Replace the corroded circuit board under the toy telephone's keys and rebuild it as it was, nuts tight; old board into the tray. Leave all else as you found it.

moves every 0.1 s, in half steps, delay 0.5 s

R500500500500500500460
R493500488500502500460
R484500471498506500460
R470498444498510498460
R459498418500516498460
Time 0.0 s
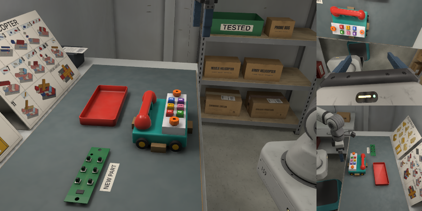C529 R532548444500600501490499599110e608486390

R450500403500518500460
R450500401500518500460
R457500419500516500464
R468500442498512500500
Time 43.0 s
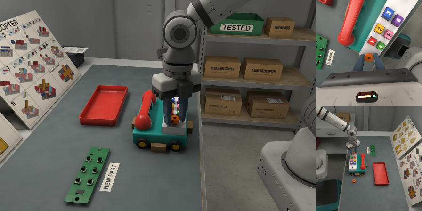C529 R513594393500600500592500538031e592488389

R500500500500500500488
hold
hold
hold
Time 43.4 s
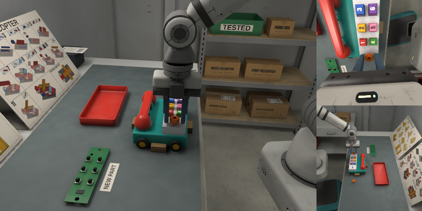C529 R513594393500600500600500495031e592488389

R500500500500490500500
R500500500500450500492
R500500500500406500500
R500500500500382500500
R500500500500378500500
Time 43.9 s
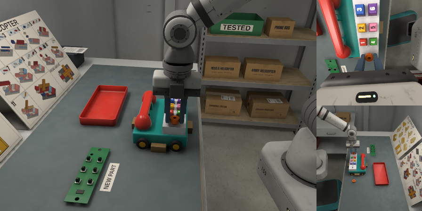C529 R513594393500600500600500495025e592488389

R500500500500378500500
R500500500500378500500
R500500500498378500500
R500500500498378500500
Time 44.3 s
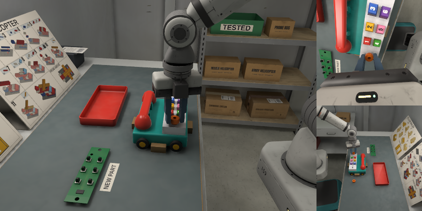C529 R513594393500600500592500540024e592488389

R500500500500378500500
R500500500498378500500
R500500498498378500500
R500500500498378500500
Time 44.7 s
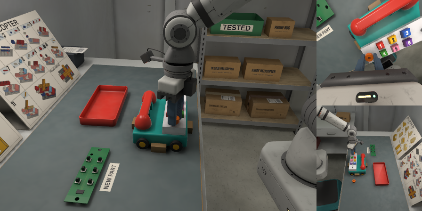C529 R513594393500600500537500593024e593488389

R500500500500378500500
R500500500500378500500
R500500500498378500500
R500500500498378500500
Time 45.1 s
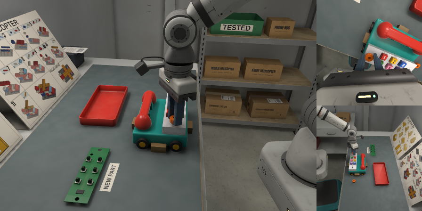C529 R513594393500600500451500587024e593488389

R500500500500378500500
R500500500500378500500
R502500500500378500500
R502500500500386500500
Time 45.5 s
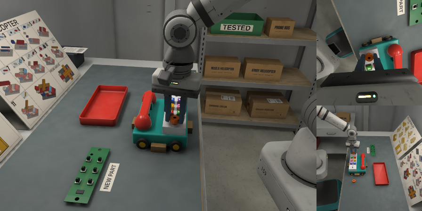C529 R513594393500600500400500505024e593488389

R502500500498426500500
R500500500
R500500500500496500500
hold
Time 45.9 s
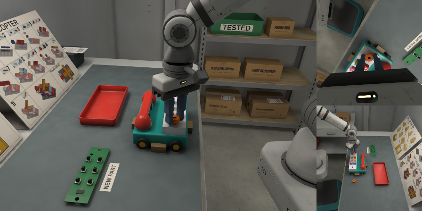C529 R513593393500600500433500426024e593488389

hold
R500500500500500500510
R500500500500500500507
hold
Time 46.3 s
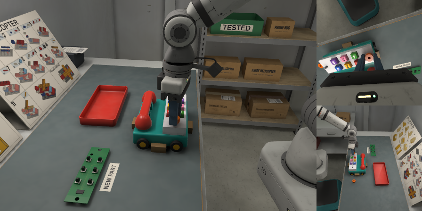C529 R513593393500600500471500404024e593488389

hold
R500500500500508500500
R500500500500550500500
R500500500500594500500
R500500500500616500500
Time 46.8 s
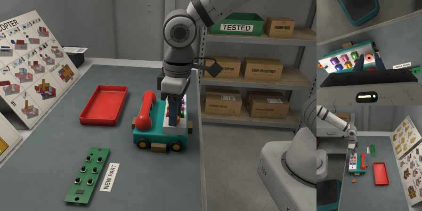C529 R513593393500600500471500404034e593488389

R500500500500622500500
R500498500502622500500
R500498500502622498500
R500500500500622500500
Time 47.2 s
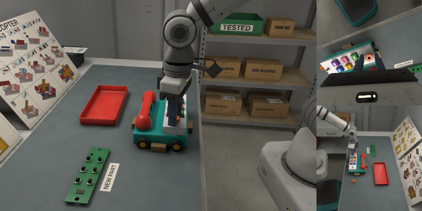C529 R513594393500600500458500409031e593488389

R500500500500622500500
R502500500500622500500
R500500500502622500500
R500500500502622500500
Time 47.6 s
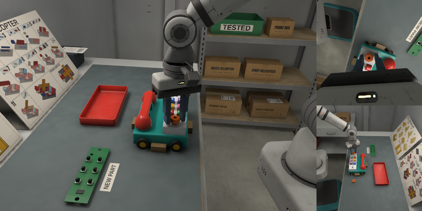C529 R513593393500600500401500485031e592488389

R500500500500622500500
R500500500500622500500
R500500500500622500500
R500500500500622500500
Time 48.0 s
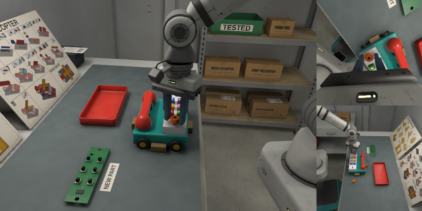C529 R513593393500600500419500559031e593488389

R500498500500622500500
R500498500500622500500
R500500500500622500500
R500500500500622500500
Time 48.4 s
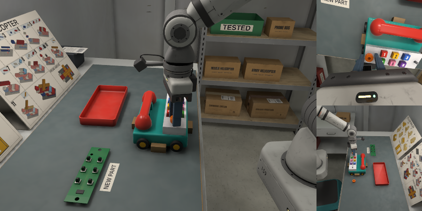C529 R513594393500600500495500600031e593488389

R500500500500622498500
R500500500500622498500
R500500500502614500500
R500500500502572500500
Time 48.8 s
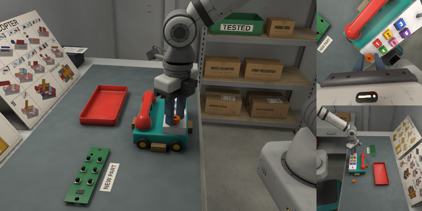C529 R513593393500600500575500566031e593488389

R500500500500528500500
R500500500
hold
hold
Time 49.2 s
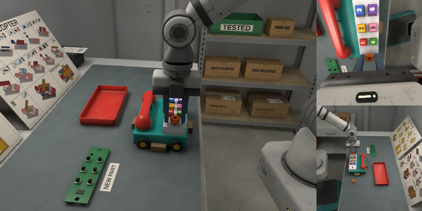C529 R513594393500600500596499473031e592488389

hold
R500500500500500500487
hold
hold
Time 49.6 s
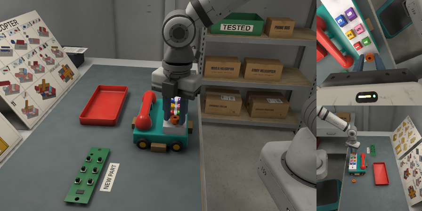C529 R513594393500600500588500452031e592488389

hold
hold
hold
R500498500500472500492
R500498500500426500500
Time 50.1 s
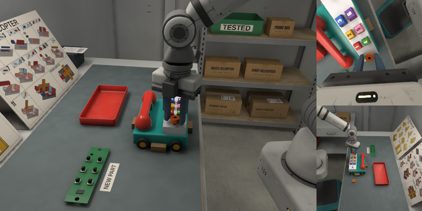C529 R513594393500600500588500452028e592488389

R500498500500392500500
R500498500498380500500
R500498500498378500500
R500498500498378500500
R500500500498378500500
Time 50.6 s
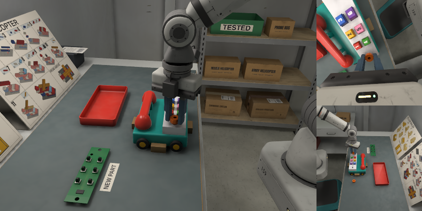C529 R513594393500600500591500459024e592488389

R500500500498378500500
R500498500498378500500
R500498500498378500500
R500498500498378500500
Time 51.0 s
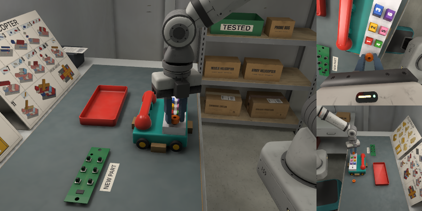C529 R513593393500600500592500540024e592488389

R500500500498376500500
R500500500498376500500
R500498500498378500500
R500498500498378500500
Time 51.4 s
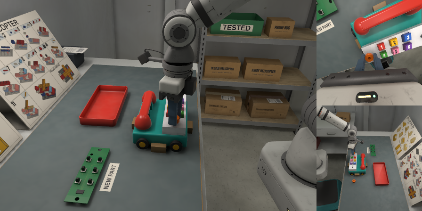C529 R513593393500600500527499596024e592488389

R502498500498378500500
R502500500498378498500
R500498500498378498500
R500500500498378500500
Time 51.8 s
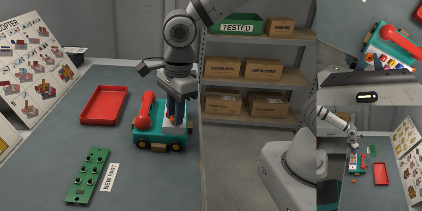C529 R513593393500600501441499581024e593488389

R500500500498378500500
R500498500500378500500
R500500500500378500500
R500498498500404500500
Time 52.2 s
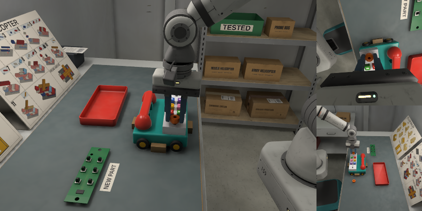C529 R513593393500600500400500494024e593488389

R500492500498452500500
R500488500
R500488500
R500490500
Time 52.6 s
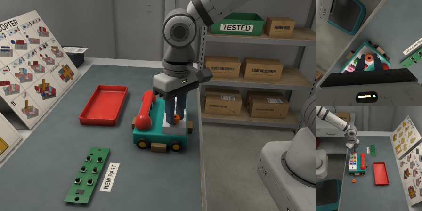C529 R513593393500600500434500425024e593488389

hold
hold
hold
R495498484502516500500
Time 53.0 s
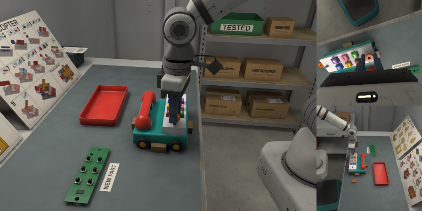C529 R513592393500600500471500404024e593488389

R490498465502536500500
R484498439500564500500
R479502423500586500500
R479516421500600500500
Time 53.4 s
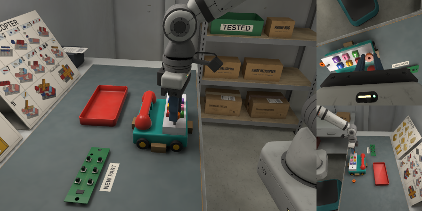C529 R513591393500600500471500404024e594488389

R482536431500606500500
R487560455500602500500
R493578478500592500500
R498572494500570500500
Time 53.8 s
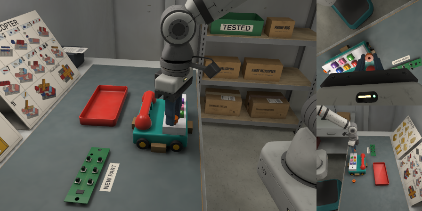C529 R511590386500600500448500415024e592488388

R502554498500544502500
R502538500500522502500
R502528500
R500514500
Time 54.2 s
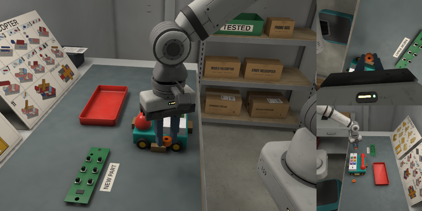C529 R507600372500600501402500480024e581491383

hold
hold
hold
R500500500500500500540
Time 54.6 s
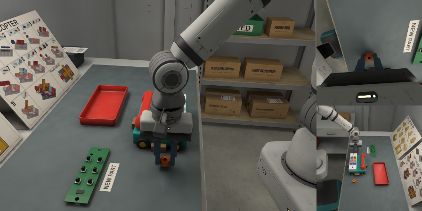C529 R507610371500600500400500508024e577492383

R500500500500500500540
R500498500500500500540
R500494500500500500540
R500474500500500500534
R500448502
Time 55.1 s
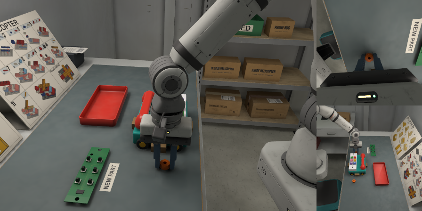C529 R507612371500600500400500509024e576492382

R500416504
R501396512
R507406548
R516432587
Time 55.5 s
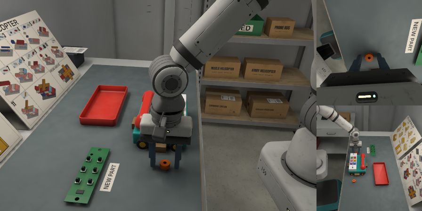C529 R507611371500600500400500509051e576492382

R521466615
R524490627
R524504631
R522514625500500500500
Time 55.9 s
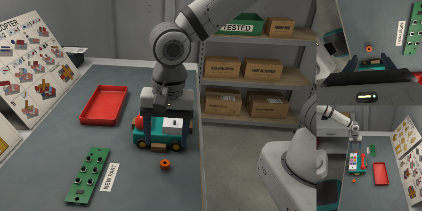C529 R507593373500600500400499509071e586489384

R518538587
R509560546
R503562516
R502550504
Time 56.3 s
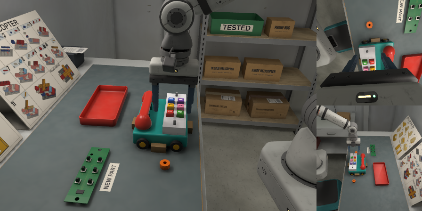C529 R512586398500600500400500509071e594487389

R502526502
R500508500
R500500500
hold
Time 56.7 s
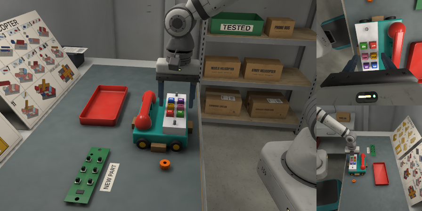C529 R515596413500600500400500509071e590488393

R500500500500500500484
hold
R498498500
hold
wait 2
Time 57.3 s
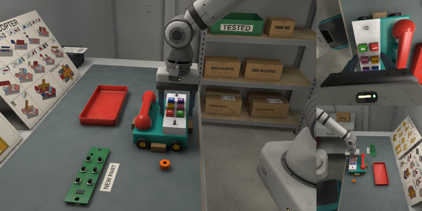C529 R515600413500600500400500509071e588489394

R500498500500500500493
R500490500500500500504
R500478500
R500466500
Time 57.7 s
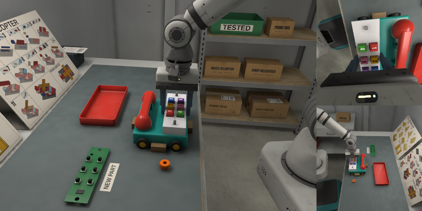C529 R515600413500600500400500509060e588489394

R500458500
R500454500
R500456500
R500472500
hold
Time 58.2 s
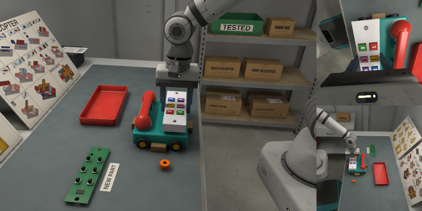C529 R515597413500600500400500509060e590488393

hold
hold
R495500522
R487498551
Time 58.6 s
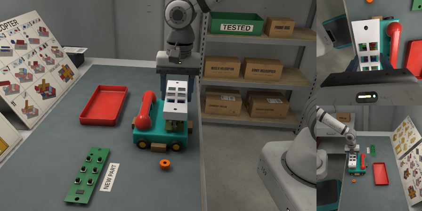C529 R515587413500600500400500509060e595488392

R477498586
R473498610
R470498622
R470498626
R470498626
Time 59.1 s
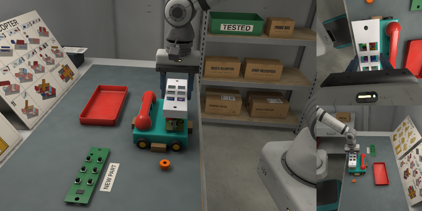C529 R515587415500600500400500509060e594488393

R470500626
R470508622
R473524614502502500500
R481564579
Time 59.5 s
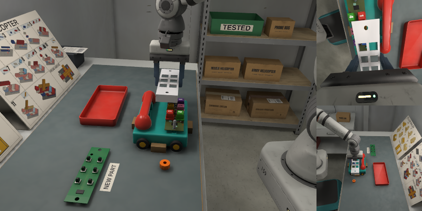C529 R509587436500600499400500509060e585490400

R491598541
R497596512
R500574502
R500550498
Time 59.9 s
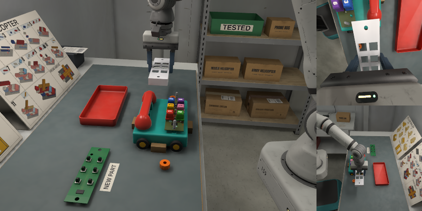C529 R503587462500600499400500509060e574496413

R500534498
R500518498
hold
hold
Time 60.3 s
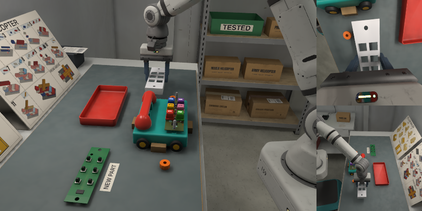C529 R500605474500600500400500510060e564505424

R500500500
hold
hold
hold
